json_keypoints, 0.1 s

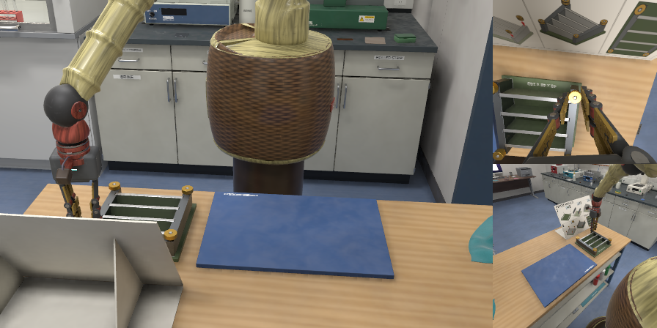R -214 -728 76, 0 1 -100, -94 -35 0, 26. Base. Camera 407 -1542 749, -27 84 -48, 95 30 0
{"arm": {"points": [-214.8, -728.5, 196.1, -192.9, -719.8, 76.3, -236.0, -736.0, 76.0]}, "base": [0.0, 0.0, 0.000]}

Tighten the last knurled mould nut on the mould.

{"arm": {"points": [-215.4, -728.4, 196.1, -186.0, -729.1, 76.2, -244.1, -727.4, 76.0]}, "base": [0.0, -0.1, 0.000]}
